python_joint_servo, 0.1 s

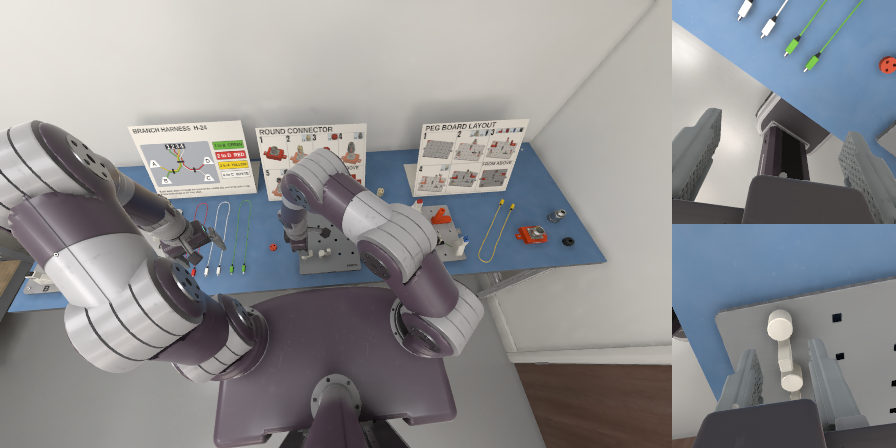R joints -42 50 26 85 -2 20 -45, 366 79 81, 0 -2 -100, 100 -1 0, 38. L joints 32 6 39 112 0 23 -6, 306 346 226, 0 0 -100, 45 -89 0, 94. Torso joints 880. Base. Camera 7 -3 876, 49 -5 -87, -9 -100 0
right.servo_j([-0.725, 0.870, 0.448, 1.488, -0.043, 0.341, -0.790])
right.gripper.move(0.038)
left.servo_j([0.563, 0.102, 0.684, 1.960, -0.003, 0.394, -0.096])
left.gripper.move(0.094)
torso.move(0.880)
base.move(0.000, 0.000, 0.000)

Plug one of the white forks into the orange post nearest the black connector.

right.servo_j([-0.733, 0.920, 0.455, 1.453, -0.023, 0.313, -0.803])
left.servo_j([0.563, 0.101, 0.684, 1.961, -0.001, 0.394, -0.098])
